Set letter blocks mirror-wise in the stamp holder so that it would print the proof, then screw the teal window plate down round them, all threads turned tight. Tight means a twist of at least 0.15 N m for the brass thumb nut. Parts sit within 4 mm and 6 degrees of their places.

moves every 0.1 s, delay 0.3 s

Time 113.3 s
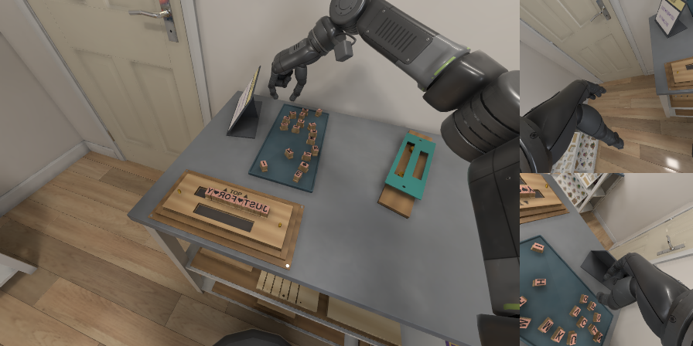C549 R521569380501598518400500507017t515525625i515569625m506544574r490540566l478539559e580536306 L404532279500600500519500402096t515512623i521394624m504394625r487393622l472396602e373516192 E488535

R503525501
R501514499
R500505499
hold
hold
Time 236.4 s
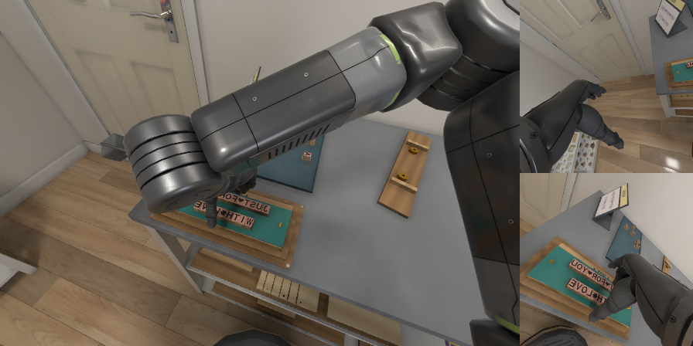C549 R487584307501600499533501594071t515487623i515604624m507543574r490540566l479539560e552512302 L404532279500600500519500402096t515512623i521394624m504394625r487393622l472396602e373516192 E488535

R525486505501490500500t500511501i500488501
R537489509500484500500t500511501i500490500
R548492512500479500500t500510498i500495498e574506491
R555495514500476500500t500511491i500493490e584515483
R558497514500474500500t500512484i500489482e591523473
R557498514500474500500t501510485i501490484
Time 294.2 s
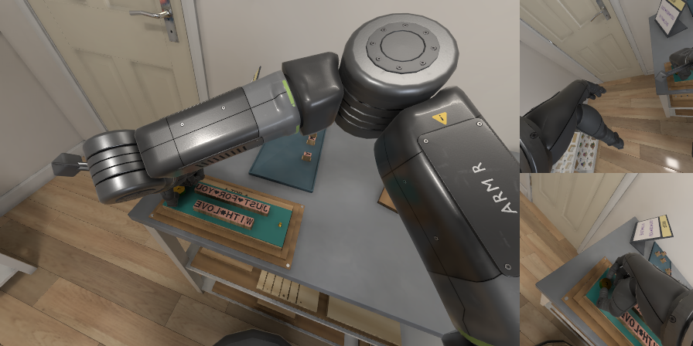C549 R460594317500600500506500600012t519528606i517566608m507545570r490542562l479541557e534524304 L404532279500600500519500402096t515512623i521394624m504394625r487393622l472396602e374516192 E488535

Rt488502500i510496500
Rt493503500i505495500
Rt500506500i499494499
Rt505508499i496492498
Rt506507499i496493498
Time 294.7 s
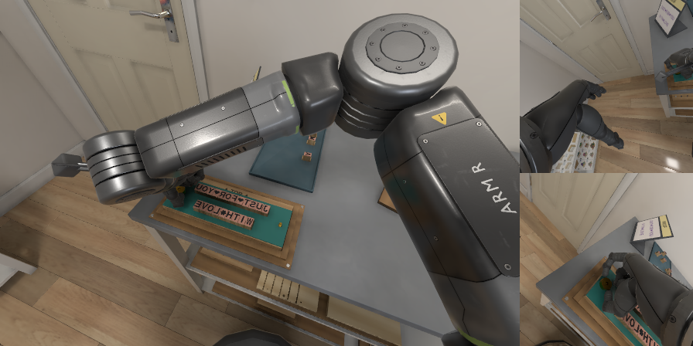C549 R460594317500600500506500600011t506528607i530564608m507545570r490542562l479541557e534524304 L404532279500600500519500402096t515512623i521394624m504394625r487393622l472396602e374516192 E488535

Ri497495498
Rt505504498i496496497
Rt506503498i495496497
Rt508503498i495496497
Rt508503497i495495497
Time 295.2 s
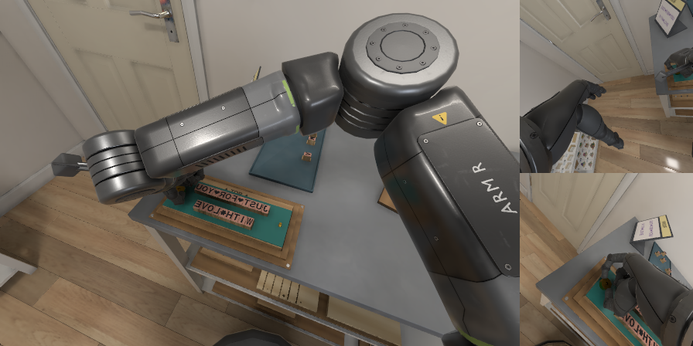C549 R460594317500600500506500600004t508533607i528560608m507545570r490542562l479541557e534524304 L404532279500600500519500402096t515512623i521394624m504394625r487393622l472396602e374516192 E488535

Rt508503497i495495497
Rt507504497i495494497
hold
Rt503498499i498499499
Rt503498499i499501499
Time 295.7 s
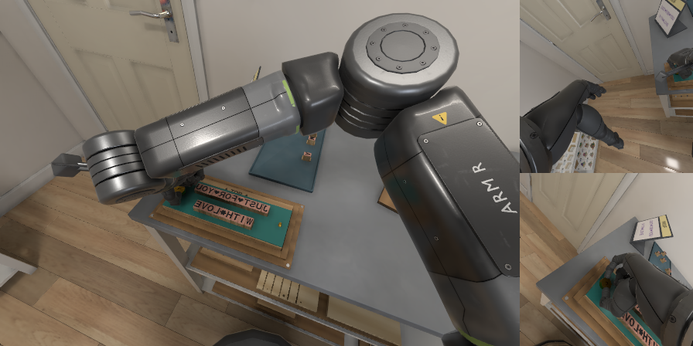C549 R460594317500600500506500600008t515531607i521564609m507545570r490542562l479541557e534524304 L404532279500600500519500402096t515512623i521394624m504394625r487393622l472396602e374516192 E488535

Rt502496499i499504499
Rt500497500i501503500
Rt494499500i505502500
Rt489501500i510499500
Rt487502500i511496500
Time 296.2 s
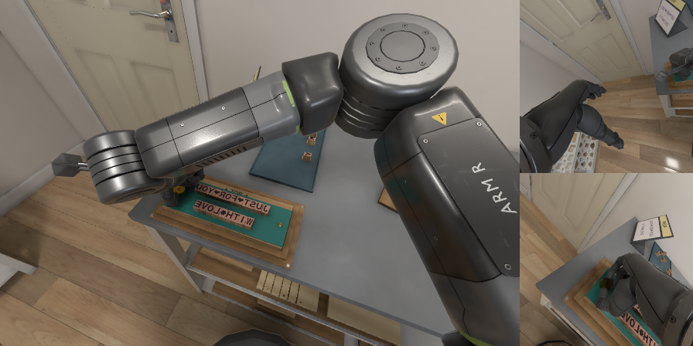C549 R460594317500600500506500600013t519527606i517566608m507545570r490542562l479541557e534524304 L404532279500600500519500402096t515512623i521394624m504394625r487393622l472396602e374516192 E488535

Rt492503500i508495500
Rt498505500i502494499
Rt503508499i497493498
Rt505508499i495492498
Rt505505499i496495499
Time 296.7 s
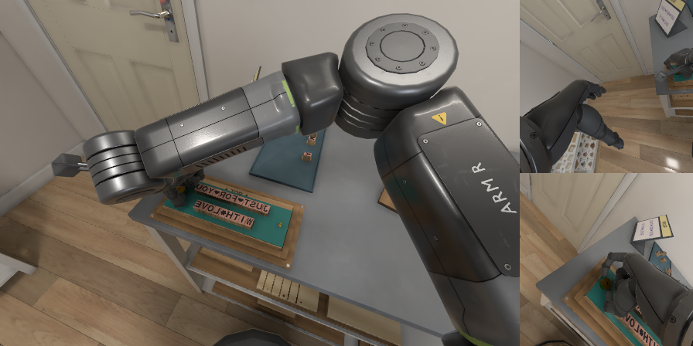C549 R460594317500600500506500600010t506529606i530563608m507545570r490542562l479541557e534524304 L404532279500600500519500402096t515512623i521394624m504394625r487393622l472396602e374516192 E488535

Rt505504499
Rt506504498i496496497
Rt507504498i496496497
Rt508503497i495496497
Rt508503497i494495497
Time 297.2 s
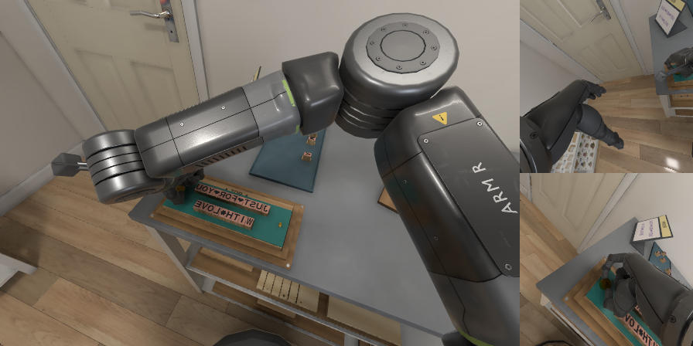C549 R460594317500600500506500600005t508532607i527560608m507545570r490542562l479541557e534523304 L404532279500600500519500402096t515512623i521394624m504394625r487393622l472396602e374516192 E488535

Rt507504497i494494497
Rt506504497
Rt505504497
Rt503498499i499500499
Rt502497499i499503499
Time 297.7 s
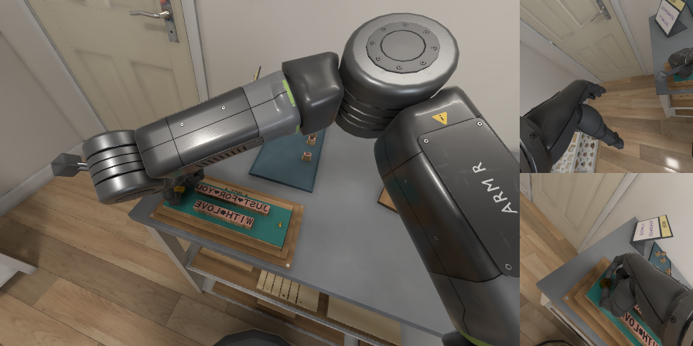C549 R460594317500600500506500600008t516531607i519564608m507545570r490542562l479541557e534524304 L404532279500600500519500402096t515512623i521394624m504394625r487393622l472396602e374516192 E488535

Rt501497500i500504500
Rt497498500i504503500
Rt491500500i508500500
Rt488502500i511497500
Rt489502500i509496500
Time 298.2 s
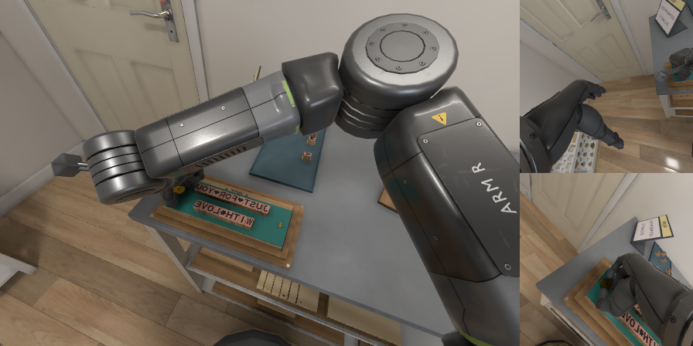C549 R460594317500600500506500600013t519528606i517566608m507545570r490542562l479541557e534524304 L404532279500600500519500402096t515512623i521394624m504394625r487393622l472396602e374516192 E488535

Rt495504500i504495500
Rt501506499i499493499
Rt505508499i496492498
Rt506506499i496494498
hold
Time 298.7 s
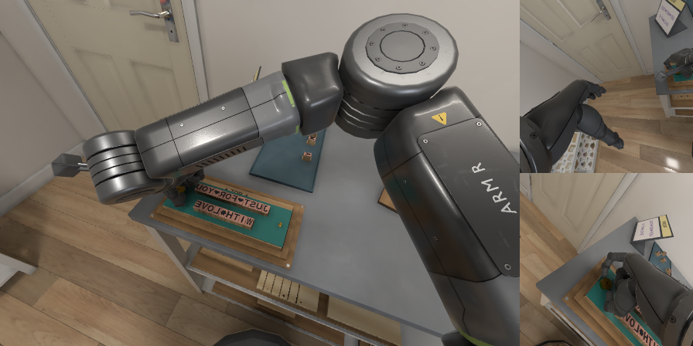C549 R460594317500600500506500600008t505530607i530563608m507545570r490542562l479541557e534524304 L404532279500600500519500402096t515512623i521394624m504394625r487393622l472396602e374516192 E488535

Rt506504499i496496498
Rt506503498i495496497
Rt507503498i494496497
Rt508503498
Rt507503497i495494497
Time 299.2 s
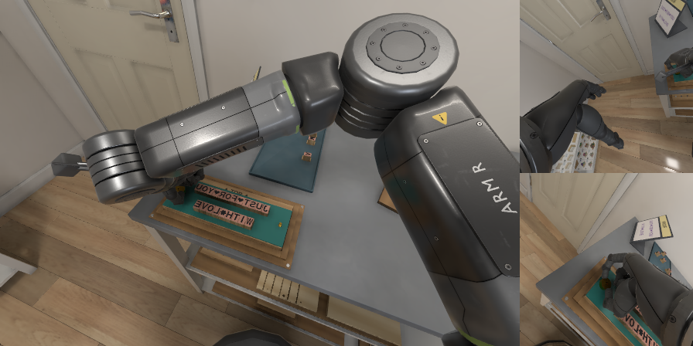C549 R460594317500600500506500600005t509533607i528561608m507545570r490542562l479541557e534523304 L404532279500600500519500402096t515512623i521394624m504394625r487393622l472396602e374516192 E488535

Rt507504497i496494497
Rt506504497
Rt503498499i498499499
Rt503497499i499502499
Rt502497500i499504500
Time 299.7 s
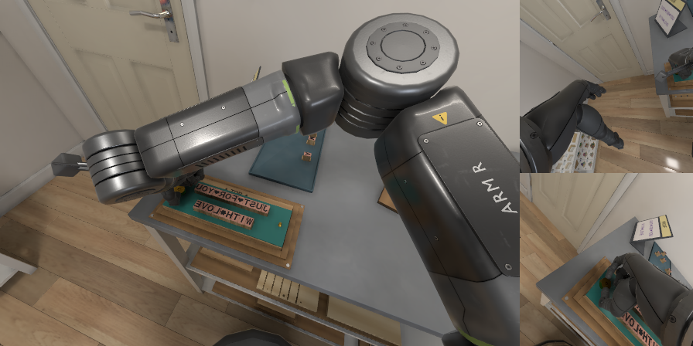C549 R460594317500600500506500600008t516531607i519564609m507545570r490542562l479541557e534524304 L404532279500600500519500402096t515512623i521394624m504394625r487393622l472396602e374516192 E488535

Rt499498500i502503500
R501499499t493499500i506501500
Rt489501500i511498500
Rt488502500i511496500
Rt492503500i506495500
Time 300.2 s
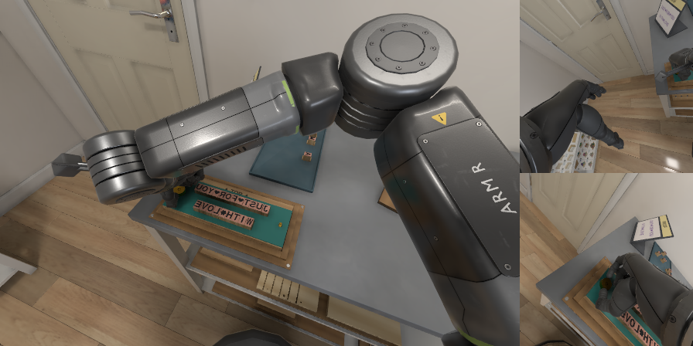C549 R460594317500600500506500600014t518527607i519567608m507545570r490542562l479541557e534524304 L404532279500600500519500402096t515512623i521394624m504394625r487393622l472396602e374516192 E488535

Rt498505500i500494499
Rt503508499i496492498
Rt505508499i496493498
Rt505505499
Rt506504499i496496498
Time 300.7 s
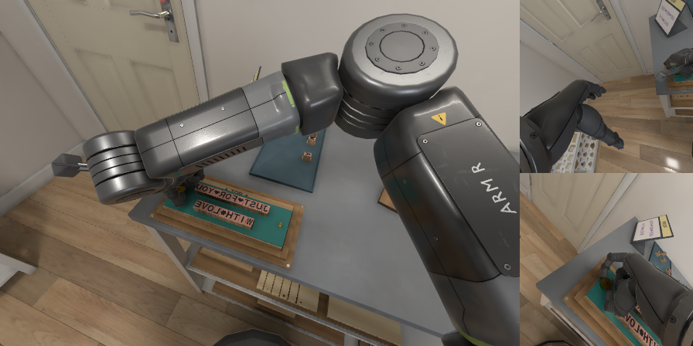C549 R460594317500600500506500600008t505530607i530562608m507545570r490542562l479541557e534524304 L404532279500600500519500402096t515512623i521394624m504394625r487393622l472396602e374516192 E488535

Rt506503498i495496497
Rt507503498i495496497
Rt508503497i495496497
Rt508503497i495495497
Rt507504497i495494497
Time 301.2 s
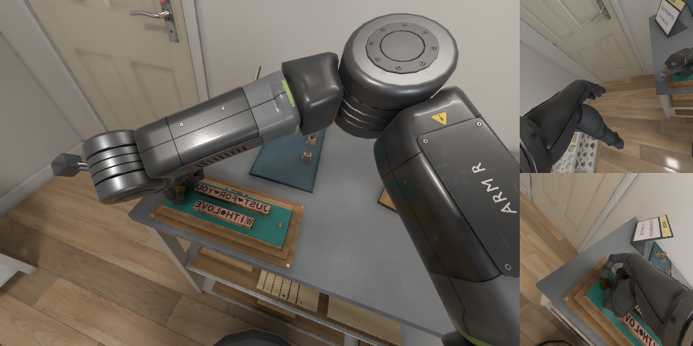C549 R460594317500600500506500600006t509532607i526562609m507545570r490542562l479541557e534524304 L404532279500600500519500402096t515512623i521394624m504394625r487393622l472396602e374516192 E488535

Rt506504497
hold
Rt503498499i499501499
Rt503496499i499504499
Rt501497500i500504500
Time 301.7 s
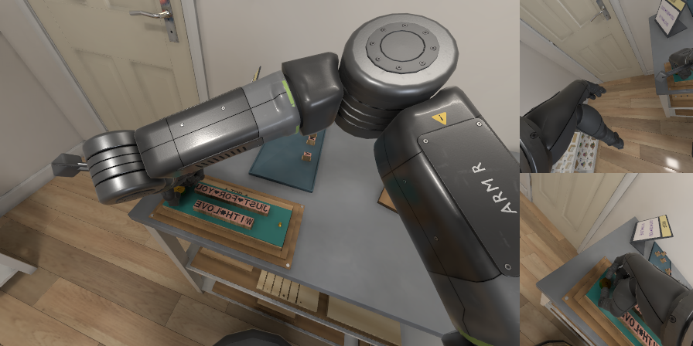C549 R460594317500600500506500600008t516531607i519564609m507545570r490542562l479541557e534524304 L404532279500600500519500402096t515512623i521394624m504394625r487393622l472396602e374516192 E488535

Rt495498500i504502500
Rt490500500i509499500
Rt487502500i511496500
Rt491503500i509495500
Rt496505500i503495499
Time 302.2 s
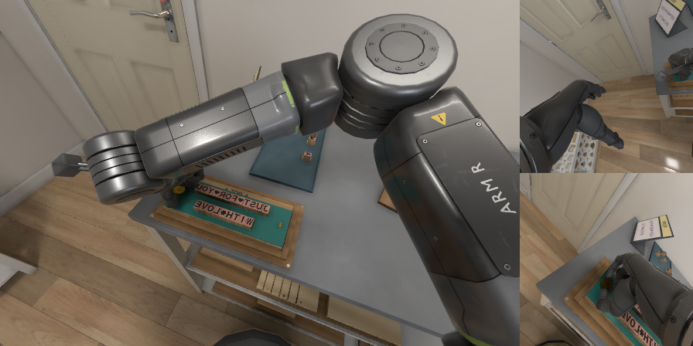C549 R460595317500600500506500600014t516527607i520568608m507545570r490542562l479541557e534524304 L404532279500600500519500402096t515512623i521394624m504394625r487393622l472396602e374516192 E488535

Rt502507499i498493498
Rt505508499i495492498
Rt505505499
Rt505504499
Rt506504498i496496498
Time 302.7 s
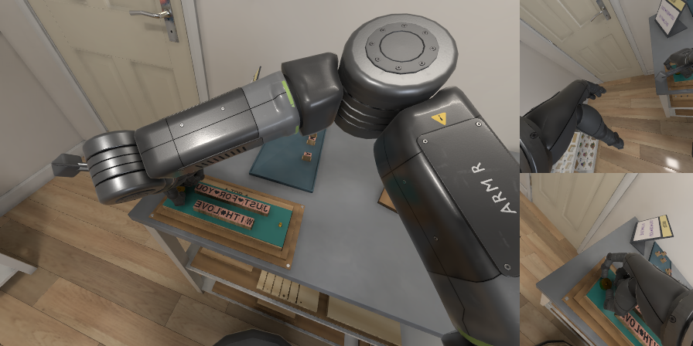C549 R460594317500600500506500600006t506532606i529561607m507545570r490542562l479541557e534524304 L404532279500600500519500402096t515512623i521394624m504394625r487393622l472396602e374516192 E488535

Rt507504498i495496498
Rt507503497i494496497
Rt508503497i494495497
Rt508504497i495495497
Rt507504497i496494497
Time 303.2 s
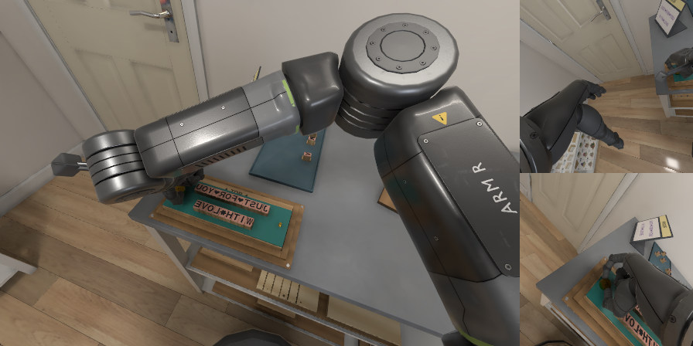C549 R460594317500600500506500600006t510532608i526562609m507545570r490542562l479541557e534524304 L404532279500600500519500402096t515512623i521394624m504394625r487393622l472396602e374516192 E488535

hold
Rt503498499i499500499
Rt502497499i499503499
Rt501496499i499504499
Rt498498500i503503500
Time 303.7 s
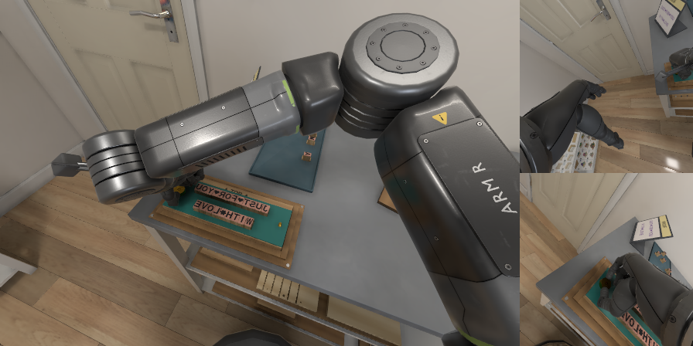C549 R460594317500600500506500600009t518530607i518564609m507545570r490542562l479541557e534524304 L404532279500600500519500402096t515512623i521394624m504394625r487393622l472396602e374516192 E488535

Rt492500500i507500500
Rt488502500i511497500
Rt488502500i510496500
Rt494503500i506495500
Rt500506500i500494499
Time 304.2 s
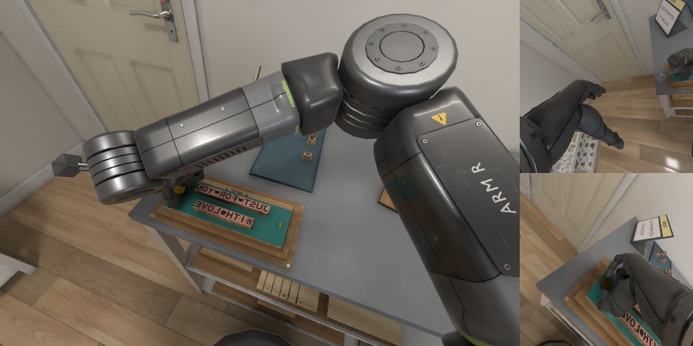C549 R460595317500600500506500600014t514527606i523567608m507545570r490542562l479541557e534524304 L404532279500600500519500402096t515512623i521394624m504394625r487393622l472396602e374516192 E488535

Rt505508499i496492498
Rt506507499i495493498
hold
Rt505504498i496496498
Rt506504498i496496498
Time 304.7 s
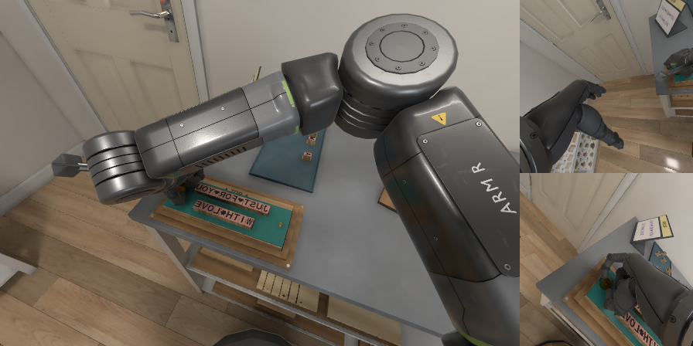C549 R460594317500600500506500600004t507533607i529560607m507545570r490542562l479541557e534524304 L404532279500600500519500402096t515512623i521394624m504394625r487393622l472396602e374516192 E488535

Rt507503498i495496498
Rt508503497i495495497
Rt508503497i495495497
Rt507504497i495494497
Rt506504497
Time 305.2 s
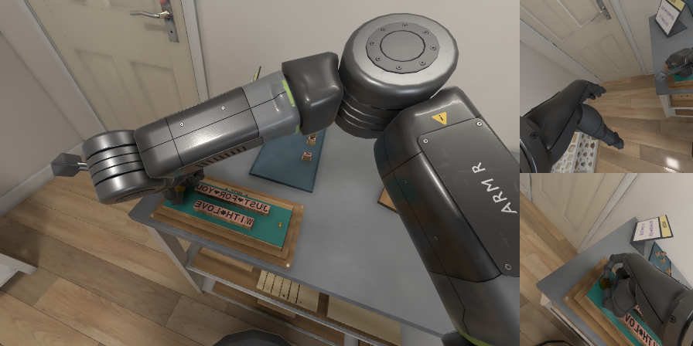C549 R460594317500600500506500600006t511532608i525563609m507545570r490542562l479541557e534524304 L404532279500600500519500402096t515512623i521394624m504394625r487393622l472396602e374516192 E488535

Rt504498499i498499499
Rt503498499i499501499
Rt502497499i499504499
Rt500497500i501503500
Rt494498500i505502500
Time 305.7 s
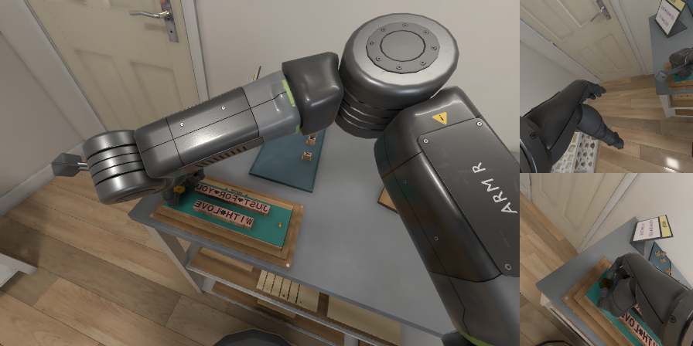C549 R460594317500600500506500600010t518529607i518564608m507545570r490542562l479541557e534524304 L404532279500600500519500402096t515512623i521394624m504394625r487393622l472396602e374516192 E488535

Rt489501500i510499500
Rt487503500i511496500
Rt492503500i508495500
Rt498505500i502494499
Rt503507499i497493498
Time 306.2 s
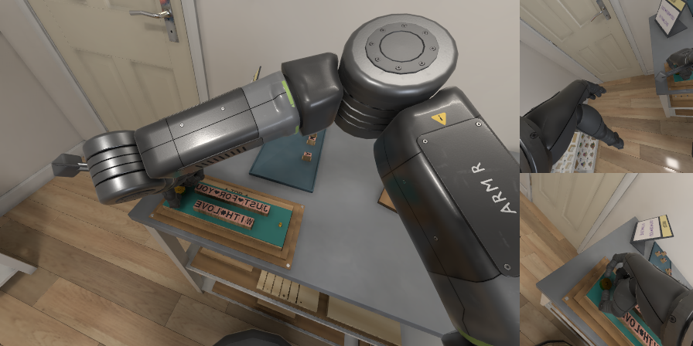C549 R460595317500600500506500600013t511527607i525567608m507545570r490542562l479541557e534524304 L404532279500600500519500402096t515512623i521394624m504394625r487393622l472396602e374516192 E488535

Rt505508499i495492498
Rt505505499i496495499
Rt505504499
Rt506504498i496496497
Rt506504498i495496497
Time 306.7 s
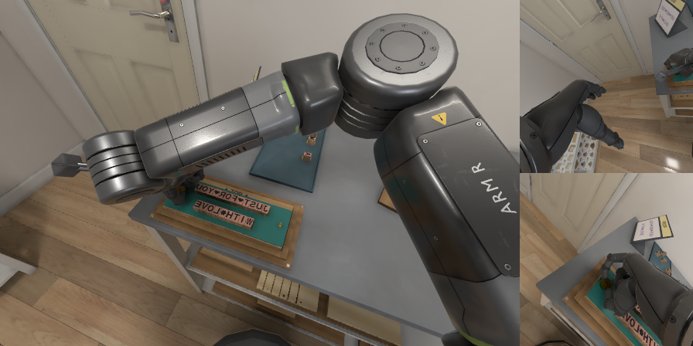C549 R460594317500600500506500600004t507533607i528560608m507545570r490542562l479541557e534524304 L404532279500600500519500402096t515512623i521394624m504394625r487393622l472396602e374516192 E488535

Rt507503497i494496497
Rt508503497i495495497
Rt508504497i496494497
Ri497493497
Rt506504497
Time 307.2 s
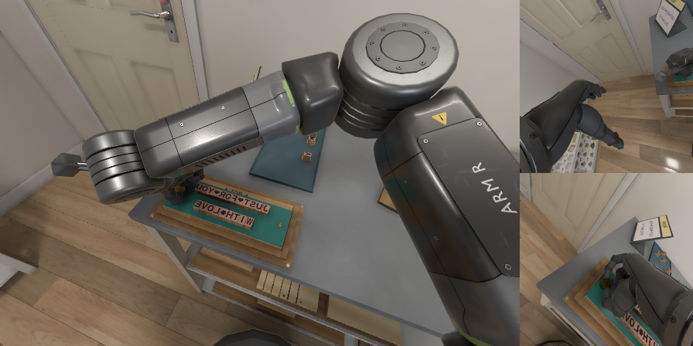C549 R460594317500600500506500600007t512532607i523563609m507545570r490542562l479541557e534524304 L404532279500600500519500402096t515512623i521394624m504394625r487393622l472396602e374516192 E488535

Rt503503498i499494498
Rt502500499i499499499
Rt502497499i499504499
hold
Rt500497500i500503500
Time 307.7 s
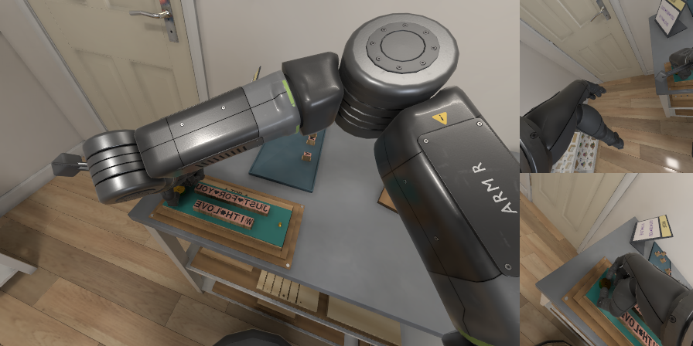C549 R460594317500600500506500600009t518530607i518564608m507545570r490542562l479541557e534524304 L404532279500600500519500402096t515512623i521394624m504394625r487393622l472396602e374516192 E488535

Ri501501500
Rt498500500
Rt501500500
Rt499500500i499501500m500500501r500500501
Rt499499500m500499504r500500502l500499501
Rt498499500l500500502
R501499499500496500500t499497500i500502500l500500502
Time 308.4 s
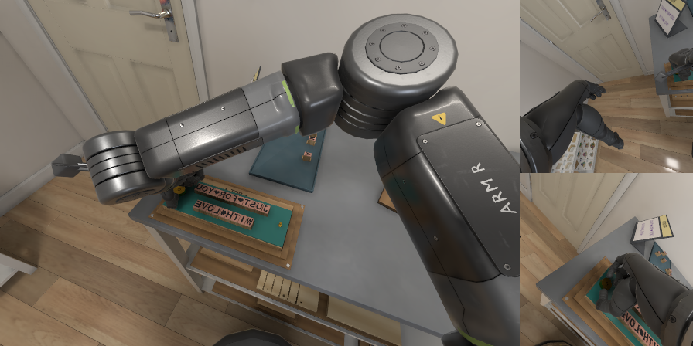C549 R460594317500600500506500600015t519526607i518568608m507545570r490542562l479541557e534524304 L404532279500600500519500402096t515512623i521394624m504394625r487393622l472396602e374516192 E488535

R501499499500483500500t499498500r500499501l500500501
R501500499500471501500
R501500500500466501500r500499501l501499500e530502507
R501499500500464500500
R501498500500464500500r500499501l501499501
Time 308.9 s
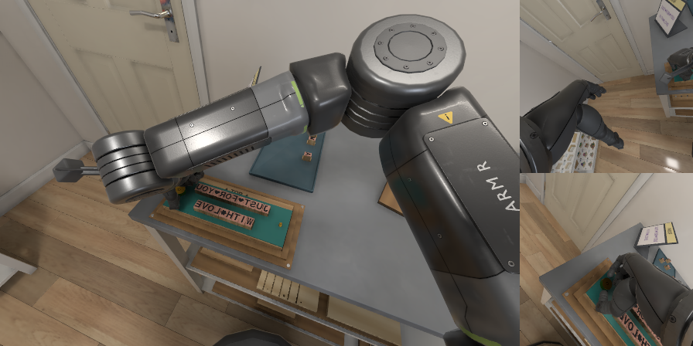C549 R460595317500600500491500600018t517524607i517570608m507544574r490542564l478540559e537524305 L404532279500600500519500402096t515512623i521394624m504394625r487393622l472396602e374516192 E488535

R501499499500469501500
R501499500500482501500
hold
hold
hold
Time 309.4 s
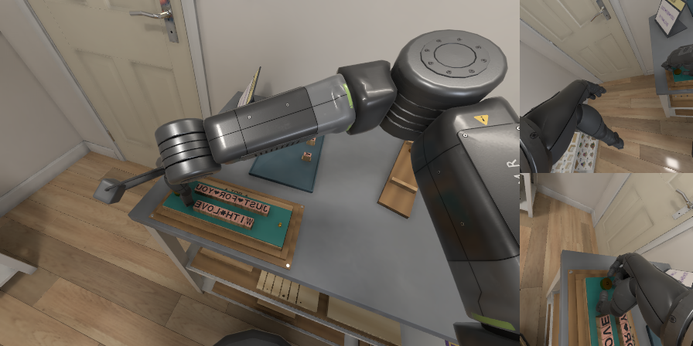C549 R460595317500600500437500578018t517524607i517570608m507544574r490540566l479539560e552527308 L404532279500600500519500402096t515512623i521394624m504394625r487393622l472396602e373516192 E488535

Rt500501500i499499500
Rt501505500i500495500
hold
Ri501495500
Rt500502500i501495500
Ri500501500
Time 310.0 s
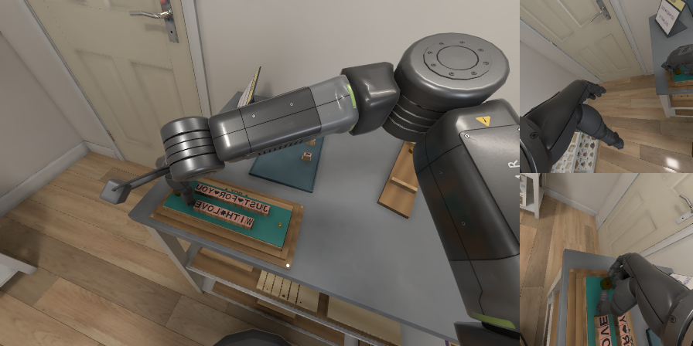C549 R460595317500600500436500576016t517525607i517569608m507544574r490540566l479539560e553527308 L404532279500600500519500402096t515512623i521394624m504394625r487393622l472396602e373516192 E488535

Rt500498499i500499499
Rt500504498i501493497m500500499r500500499l500500498
Rt501510495i502487494m500500497r500500497l500500497
Rt501513494i503485492l501500497
Ri503486493m500500497r500500497l501501497
R501498499500507500500t502515494i503485493m500500497r500500497
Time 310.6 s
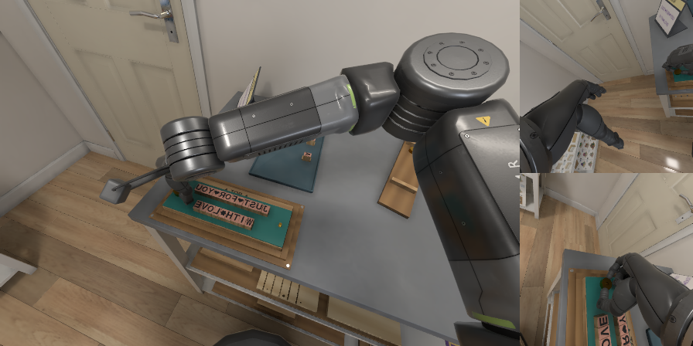C549 R460595317500600500436500577011t517528606i518565608m507544574r490540566l479539559e553527308 L404532279500600500519500402096t515512623i521394624m504394625r487393622l472396602e373516192 E488535

R501498498500518500500m500500497l500500498e485493497
R501499498500525500500i502484492m500500497r500500497l500500498
R501499499500527500500
R501499499500527500500m500500497r500501497l500501498
R501499498500526500500e474496494
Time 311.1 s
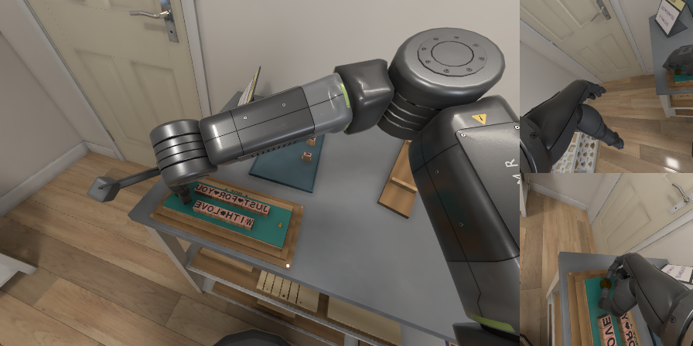C549 R460595317500600500449500586009t516530606i519563608m507544568r490540561l479539555e551526307 L404532279500600500519500402096t515512623i521394624m504394625r487393622l472396602e373516192 E488535

R501499498501526500500i501485492m500500497r500501498l500501498
R501499499501527500500
R501499499500527500500t504513493i501486492m500501498r500501499l500501499e476510497
R501499499500527500500e478520500
R501499499500526500500t504512494i503487493r500501499e481528502
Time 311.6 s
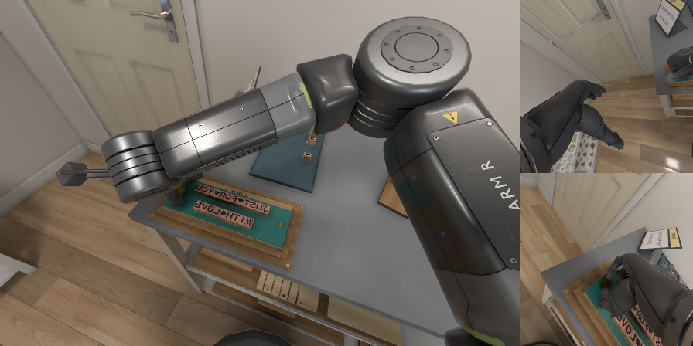C549 R460595317500600500494500600009t516530607i519563608m507544564r490541557l478541552e539524305 L404532279500600500519500402096t515512623i521394624m504394625r487393622l472396602e374516192 E488535

R501500499500526500500r499501499e480526500
R500500499500527500500i502487493
R500499499500527500500
R500499499500527500500
R501499499500526500500
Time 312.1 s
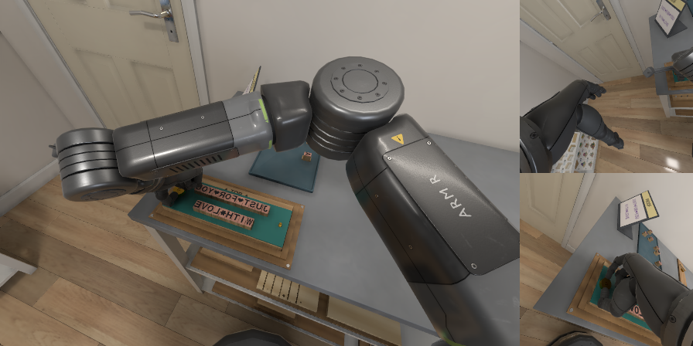C549 R460594316500600500541500591009t517530607i520563608m507545563r490542556l478542551e528533305 L404532279500600500519500402096t515512623i521394624m504394625r487393622l472396602e374515192 E488535

R501500499501518500500
R501500499501508500500
R501499499500502500500
hold
hold
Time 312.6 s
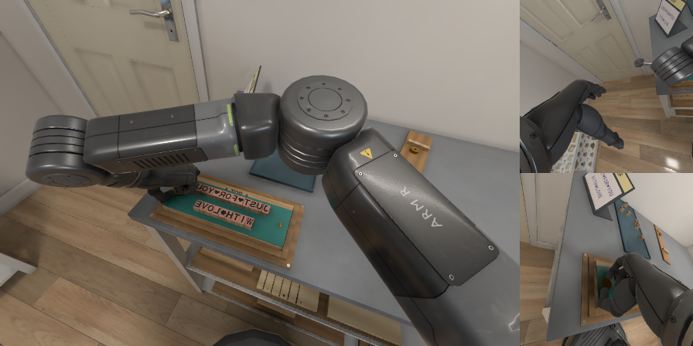C549 R460594316500600500574500568009t517530607i518563608m507545563r489543556l478542551e520538302 L404532279500600500519500402096t515512623i521394624m504394625r487393622l472396602e374515192 E488535

Rt502508496i502491496
Rt500502499i500498499
Rt500499500i500501500
Rt500498500i500501500
Rt500497501i500502500
Rt500497501i500502500
Rt499495500i499506499m500499503r500499502l500499501
Rm500499506r501497503l500500503
R501499500t500498499r500498506l500499503
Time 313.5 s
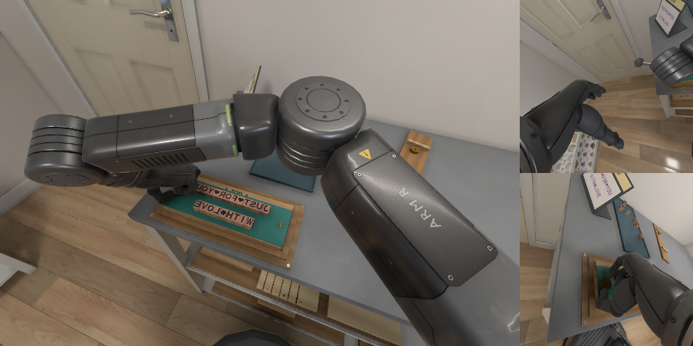C549 R460594316500600500574500567012t517528607i518565608m507545563r489543556l478542551e519538302 L404532279500600500519500402096t515512623i521394624m504394625r487393622l472396602e374515192 E488535

Ri500501500m500500506r500499504l501498505
R501499500500495500500m500500506r500500503l501498504
R501499500500480500500i500499500r500500502l500500503
R501499500500465500500r500500502l500500502e522489508
R502499500501458500500r500500502
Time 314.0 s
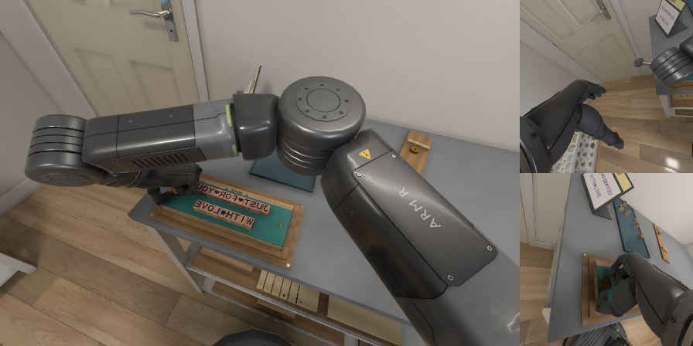C549 R460594316500600500574500568019t517523606i517571608m507543570r490540561l478539556e519538302 L404532279500600500519500402096t515512623i521394624m504394625r487393622l472396602e374515192 E488535

R502499499500457501500r500500502l501500501e534503513
R501499499500457501500r500500502l501500501
R501499500500458500500
R501499500500458500500
R501499500500457500500e539503507
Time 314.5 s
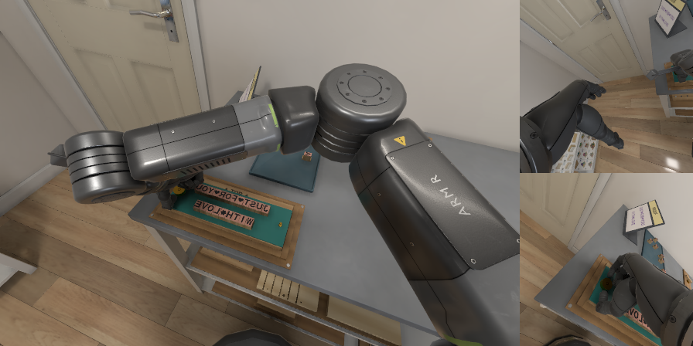C549 R460595316500600500525500597018t517523606i517570607m507544574r490540564l478539559e531536306 L404532279500600500519500402096t515512623i521394624m504394625r487393622l472396602e374515192 E488535

R501499500500457501500
R501498500500463501500
R501499500500478501500
hold
hold
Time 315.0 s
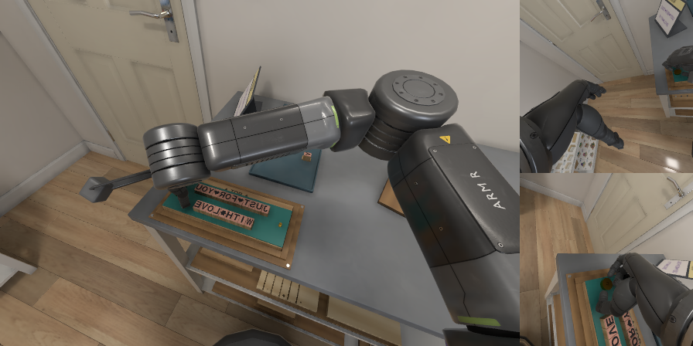C549 R460595317500600500445500584018t517523606i517570607m507544574r490540566l479539559e550538310 L404532279500600500519500402096t515512623i521394624m504394625r487393622l472396602e374516192 E488535

hold
Rt500501500i500499500
Rt500505500i500495500
hold
Ri500495500
Ri500495500
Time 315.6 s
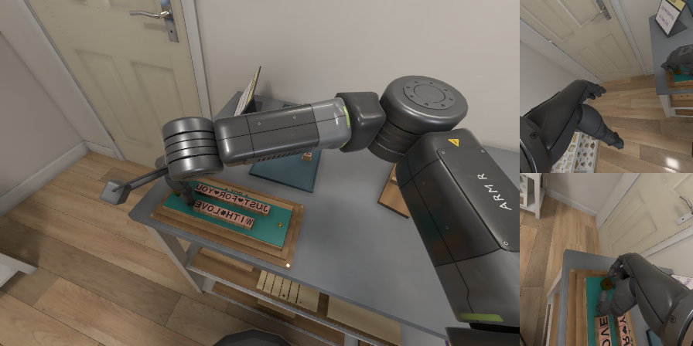C549 R460595317500600500435499576018t517523606i517570607m507544574r490540566l479539559e555540311 L404532279500600500519500402096t515512623i521394624m504394625r487393622l472396602e374516192 E488535

Rt500501500
Ri500499500
Rt500504498i501494497m500500499r500500499l500500499
Rt501510495i502489494m500500497r500500497l500500497
Rt502513494i503486492
Rm500500497r500500497l501501497
R501498499500505500500t502515493i503484492m500500497r500500497l501501498e495495499
